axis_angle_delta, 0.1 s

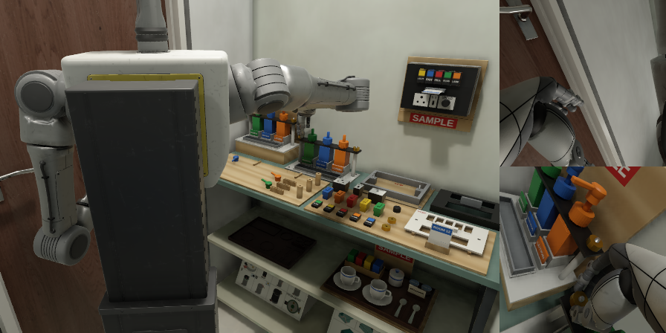R 769 -481 143, 0 0 -100, 100 -7 0, 19, tips 16 34 133, 25 68 135, 7 69 134, -11 44 70. L 205 317 441, -28 33 90, 0 -94 35, 104, tips 9 10 133, 25 -112 135, 6 -113 135, -11 -113 131. Base. Camera -701 -161 612, 92 -5 -39, -6 -100 0

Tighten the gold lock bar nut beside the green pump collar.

right position: 0.0 0.0 0.0; rotation: 0.93 -0.17 0.31 0.4; gripper: 0.5; thumb: 0.2 2.2 -0.8; index: -0.1 -1.3 -0.4; middle: 0.0 -0.9 -0.3; ring: 0.0 -0.1 -0.1
left position: 0.0 0.0 0.0
base: 0.0 0.0 0.0
